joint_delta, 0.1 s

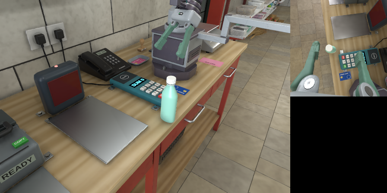R joints -41 13 142 -85 29 -36, 325 147 243, 57 -14 -81, -38 -92 -10, 100. Camera 844 437 466, -66 -49 -57, -60 80 1

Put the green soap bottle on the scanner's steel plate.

R389602518388580720500
